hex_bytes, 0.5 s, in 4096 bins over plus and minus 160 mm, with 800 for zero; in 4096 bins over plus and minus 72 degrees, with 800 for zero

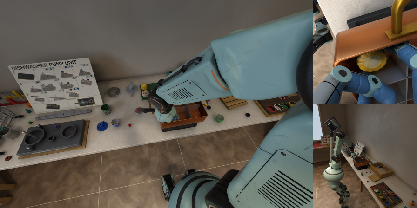R 50 539 284, 12 98 17, 55 -20 81, 49, tips 0 28 103, 33 18 152, -27 15 151. Base. Head -10 55. Camera 674, 0 82 57, 100 0 0

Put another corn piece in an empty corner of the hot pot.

800834709800800800A628008008008008008008157FA7FB800800800800800
